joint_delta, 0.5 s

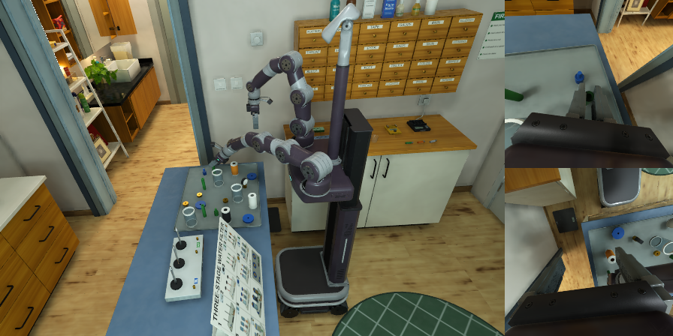R joints 37 3 7 121 0 49 -37, 300 -370 301, 0 0 -100, 0 100 0, 94. L joints -49 87 -4 40 -54 24 -109, 579 -300 78, 66 -27 -70, -38 -93 0, 16. Torso joints 803. Base. Camera 308 1186 1111, 2 -81 -59, -100 2 -6

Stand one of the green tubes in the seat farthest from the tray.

R499500500500500500501500 L516290544676471499536493 B500500500
